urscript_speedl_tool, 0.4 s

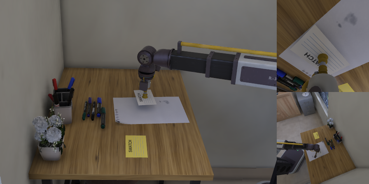R 62 748 1302, 0 100 0, 95 0 -30, 0. Camera 786, 2 49 87, 100 -5 0

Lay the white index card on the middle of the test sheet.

speedl(in_tool([-0.052, 0.056, 0.079, 0.00, 0.00, 0.00]), a=5)
rq_move(255)
